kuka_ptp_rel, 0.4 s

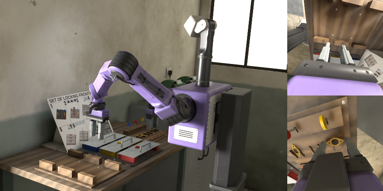R joints 82 69 85 81 -63 -91 45, 524 -464 25, 0 1 -100, -10 -100 -1, 67. L joints 149 41 26 116 -37 -72 -30, 450 240 158, 0 0 -100, 100 -5 0, 36. Torso joints 744. Base. Camera -502 1572 667, 47 -86 -19, -87 -48 6

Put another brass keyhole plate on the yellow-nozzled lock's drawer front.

R: PTP_REL {A1 -0.11, A2 -0.22, A3 -0.27, A4 -0.29, A5 -0.12, A6 0.46, A7 -0.27}
